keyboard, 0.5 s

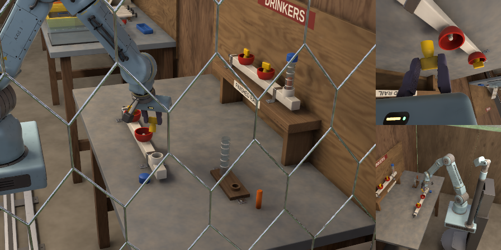R -112 657 1369, 9 95 30, -97 1 26, 31. Base. Camera 787, 1 44 90, 100 -1 0

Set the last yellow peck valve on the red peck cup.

> a32 f4 w21 i21 q5 l5 x6
